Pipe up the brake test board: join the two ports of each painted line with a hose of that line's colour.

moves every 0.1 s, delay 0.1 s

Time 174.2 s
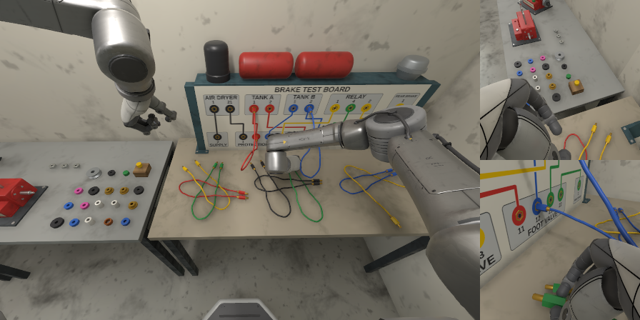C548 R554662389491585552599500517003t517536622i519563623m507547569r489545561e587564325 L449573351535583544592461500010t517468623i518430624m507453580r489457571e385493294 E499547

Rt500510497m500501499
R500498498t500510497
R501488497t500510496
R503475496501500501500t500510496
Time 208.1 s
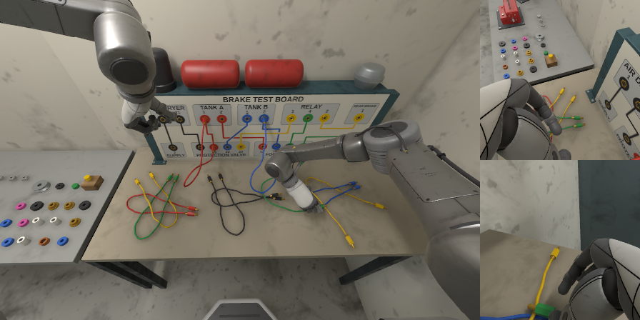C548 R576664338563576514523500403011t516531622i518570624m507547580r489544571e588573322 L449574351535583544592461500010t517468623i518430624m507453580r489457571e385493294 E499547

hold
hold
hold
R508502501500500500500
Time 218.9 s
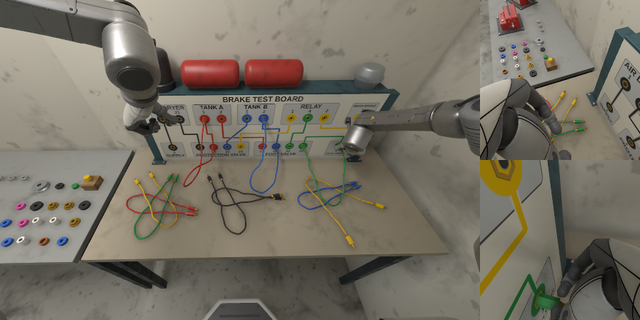C548 R621647398483580557598520502005t517536620i519565622m507548568r488546560e619544308 L446580353529586542595469498012t516469623i518429624m507453580r489457571e387495298 E499547

R498480455t499498501i499503501m500499507r501498506e520472479 L484547509500503511500e516518526
R495480453t499497501i499503501m500498508r501497507 L483548509500502510500e517520526
R492480453t500498501i500503501m499500507r500498507 L484548509500502509500
R489480453t500498501m499500505 L484549509501502508500
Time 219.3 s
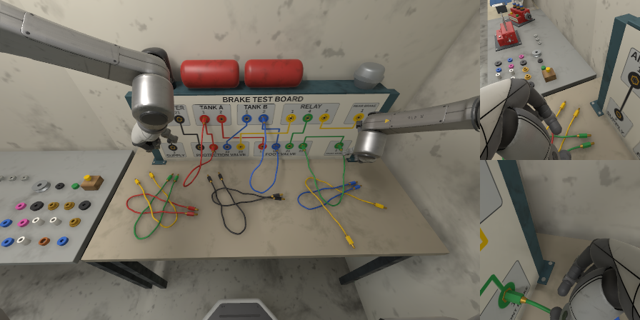C548 R619639380483580557598520502008t517533621i518568623m507547576r489543568e628532298 L440600357518589541598482494012t516469623i518429624m507453580r489457571e393503308 E499547

R486479455r500500503 L485549509501502508500
R483479456m500500502 L485549508501502508500
R480479458e509485483 L485549509501502508500e517533522
R479480461r500500501e506486487 L485549509501502507500e517534520
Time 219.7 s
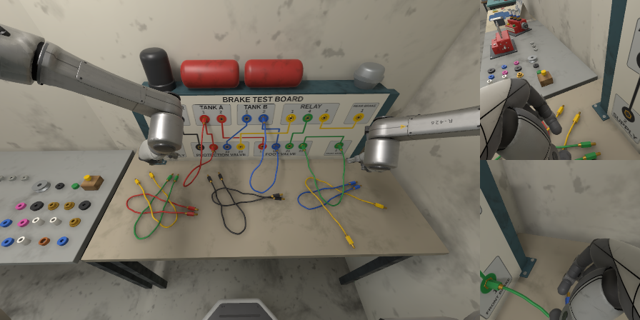C548 R614632364483580557598520502009t517532622i519569624m506547579r489543571e633527290 L434618361511591541599492491012t516469623i518429624m507453580r489457571e397512315 E499547

R481483469 L486549509501502507500e519537520
R485488479 L487550509501502507500
R491494489 L488551510501502508500
L489551510502502508500
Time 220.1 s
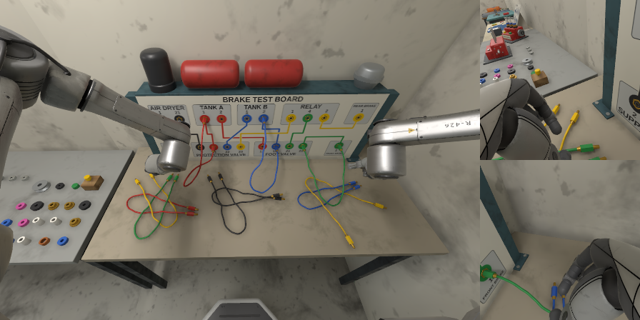C548 R607626354483580557598520502010t517532622i519569624m507547580r489543571e636522285 L429639365503591542599502488012t516469623i518429624m507453580r489457571e404527323 E499547

L491551509502502509500
L493548508502502508500
L495539506501502506500
L496527504501501503500
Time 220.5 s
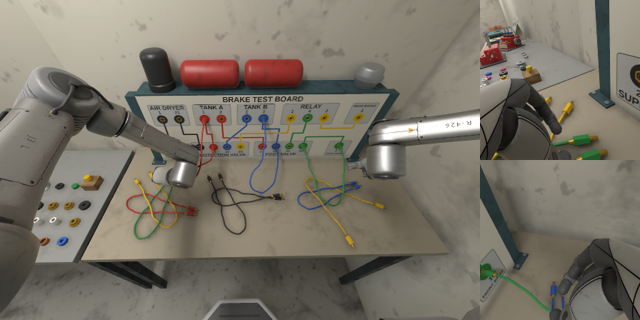C548 R607626353483580557598520502010t517532622i519569624m507547580r489543571e635522284 L425662369493590543598515485012t516469623i518429624m507453580r489457571e413549328 E499547

L498513502
L499504500
hold
hold
hold
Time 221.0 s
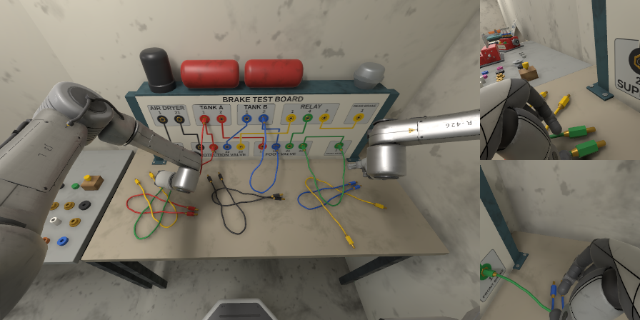C548 R607626353482580557598520502010t517532622i519569624m507547580r489543571e635522284 L425665370492590544598516485012t516469623i518429624m507453580r489457571e415552328 E499547

hold
L498500500
hold
hold
L499499499
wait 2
L501504507
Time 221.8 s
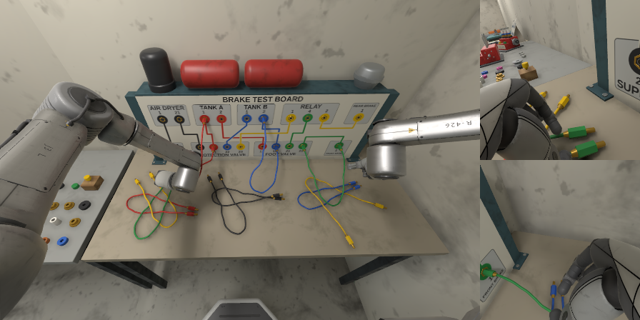C548 R607626353482580557598520502010t517532622i519569624m507547580r489543571e635522284 L424665371492590544598516485012t516469623i518429624m507453580r489457571e414553328 E499547

L502509515499500500500
L503512514
L501513509
L500513504
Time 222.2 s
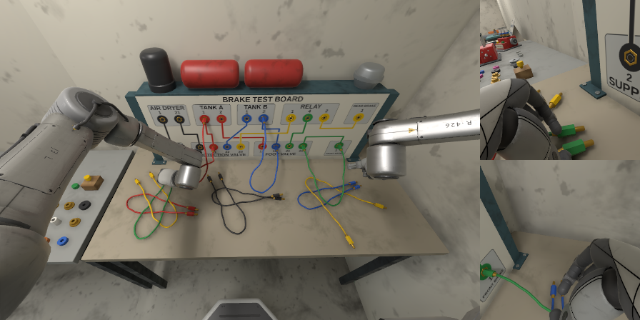C548 R607626353482580557598520502010t517532622i519569624m507547580r489543571e635522284 L426669376492590543598516485012t516469623i518429624m507453580r489457571e417557328 E499547

L499509501
L499505499
hold
hold
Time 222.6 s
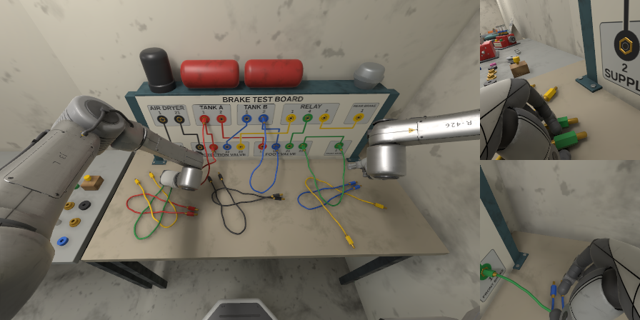C548 R607626353482580557598520502010t517532622i519569624m507547580r489543571e635522284 L426672377492590543598516485011t516469622i518430624m507453580r489457571e418560328 E499547

Lt500498500i500502500
Lt501495500i501505500
hold
Lt501496500i501505500
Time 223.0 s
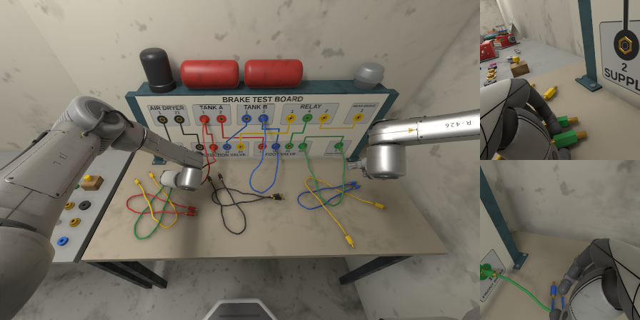C548 R607626353482580557598520502010t517532622i519569624m507547580r489543571e635522285 L426673377492590543598516485006t517465622i519433624m507453580r489457571e418560328 E499547

Lt501496500i500505500
Lt500497499i500504498
Lt501489496i502511494m500500498r500499498
Lt502482492i504518489m500500496r500500497
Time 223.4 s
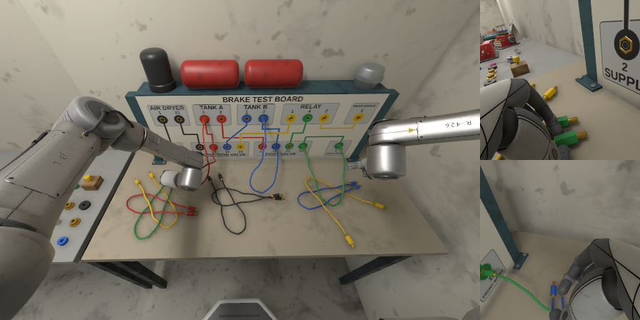C548 R607626353482580557598520502010t517532622i519569624m507547580r489543571e635522284 L426673377492590543598516485003t517463622i519435624m507453580r489457571e418560328 E499547

L499499499t501485495i502514493r500500497
L499495499t500493498i498508496m500500497r500500497
L499490499t500494498m500500497r500500497
L499485499t501494498m500500497r500500497
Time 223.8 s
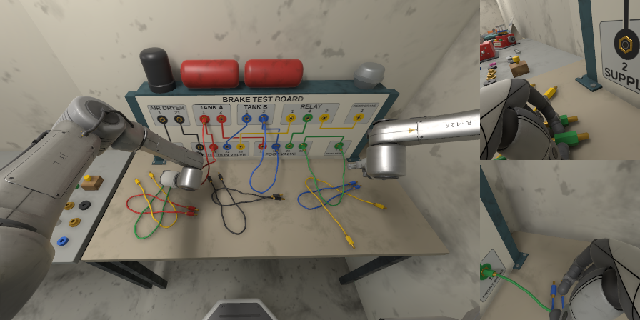C548 R607626353482580557598520502010t517532622i519569624m507547580r489543571e635522284 L426672376492590543598516485001t518461621i519436623m507453575r489456567e418560328 E499547

L499481499i501508496m500500497r500499497
L499478499m500500497r500499497
L499477499
L499485499t500493498m500500497r500499497
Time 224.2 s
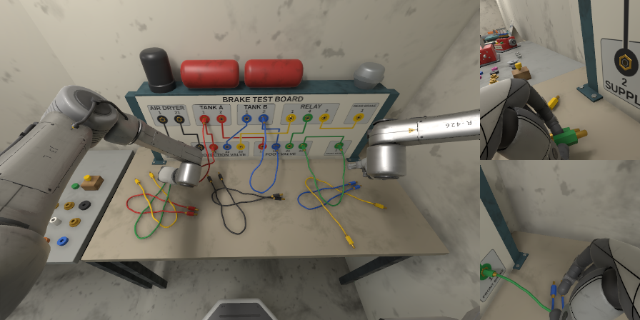C548 R607626353482580557598520502010t517532622i519569624m507547580r489543571e635522284 L426664376492590543598516485002t518462621i519436623m507453571r489455563e415551328 E499547

hold
L499499499
Lt500493498m500499499r500499499
L499497498t501491497i502510495r500499500
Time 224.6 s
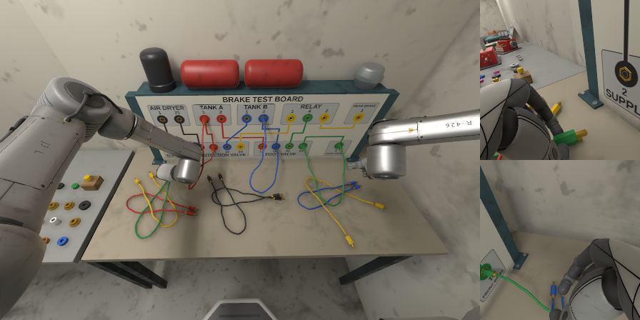C548 R607626353482580557598520502010t517532622i519569624m507547580r489543571e635522284 L426662376492590543598516485002t518462621i519436623m507452568r489454560e415550328 E499547

L498488496501500499500t501488496i503513493e498489500
L497475493501500497500t501488496
L494460491502499491500t501485495i502515492
L491449490504499485500t501485495
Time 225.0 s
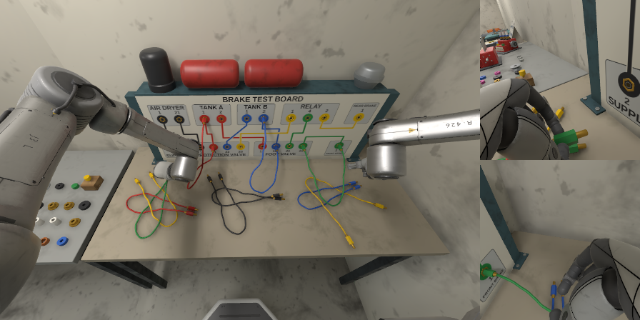C548 R606626353482580557598520502010t517532622i519569624m507547580r489543571e635522284 L425652374497589544598511486001t518461621i519436623m507452568r489454560e410541326 E499547

L486444491505499481500t502482494i504518490
L483444493506498480500t502480492i505521488
L481445496506498480500t502477490i505524485e448459458
L481447498507499480500t503474488i506526483e451465454
